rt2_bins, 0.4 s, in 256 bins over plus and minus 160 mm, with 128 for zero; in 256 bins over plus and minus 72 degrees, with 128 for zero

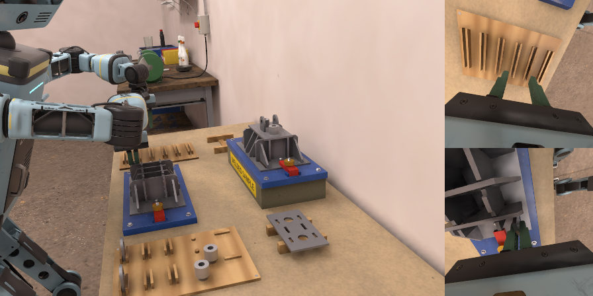R 374 107 60, 0 -1 -100, -100 1 0, 5. L 427 381 130, 0 -1 -100, -100 -1 0, 43. Base. Camera 411 -1134 536, 20 92 -33, 97 -24 -7

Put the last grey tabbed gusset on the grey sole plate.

0 128 125 127 128 128 128 254 128 128 128 128 128 128 155 128 128 128
